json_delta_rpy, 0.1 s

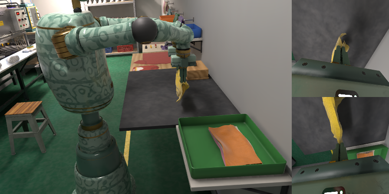R 511 -100 180, -1 0 -100, 100 0 -1, 2. L 517 88 181, 0 0 -100, 100 -5 0, 3. Base. Camera 345 -1147 583, -2 91 -42, 100 -1 -7

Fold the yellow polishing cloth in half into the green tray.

{"right": {"position": {"x": 8.0, "y": 0.0, "z": 8.6}, "grip": 0.00}, "left": {"position": {"x": 6.3, "y": 0.7, "z": 8.9}, "rotation": {"roll": 0.0, "pitch": 0.0, "yaw": 0.7}, "grip": 0.05}}
